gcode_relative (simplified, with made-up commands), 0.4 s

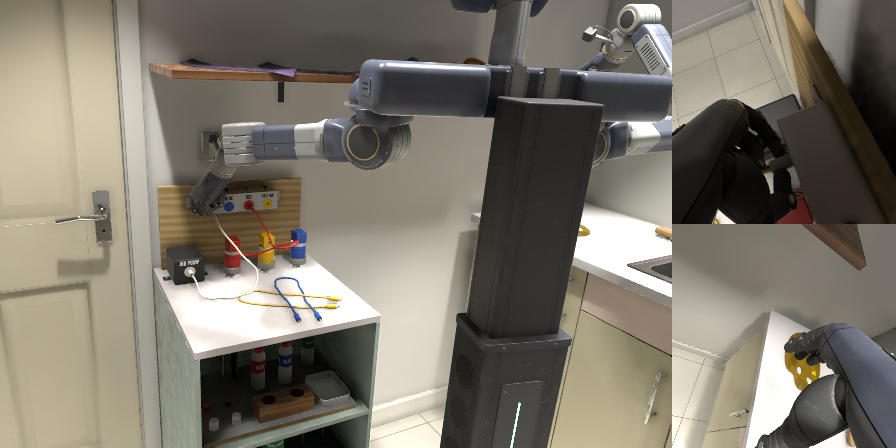R 373 -437 538, 0 0 -100, 100 0 0, 96, tips 15 -12 123, 21 106 124, 4 106 125, -13 107 122, -28 104 102. L 642 502 181, 40 -22 -89, 25 -90 34, 2, tips 14 -36 105, 18 -61 108, 6 -45 63, -10 -43 56, -22 -42 51. Base. Camera -857 518 640, 92 -24 -31, -23 -97 6

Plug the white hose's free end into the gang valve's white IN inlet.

T1 G91 G1 X-1.0 Y-0.3 Z0.2
T2 G91 G1 X-7.2 Y1.0 Z3.6 A0.0 B0.0 C0.0 S4.1
T2 M100 (index) -0.1 -0.9 0.2
